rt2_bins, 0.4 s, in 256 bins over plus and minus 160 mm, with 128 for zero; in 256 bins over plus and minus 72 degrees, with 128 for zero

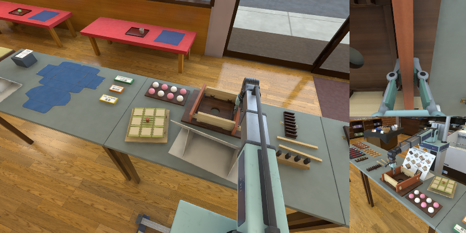R 785 45 59, 0 0 -100, -1 -100 0, 15. Base. Camera 26 195 886, 57 20 -79, 33 -94 0

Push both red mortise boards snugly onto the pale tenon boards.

0 129 134 128 128 128 128 255 128 128 128
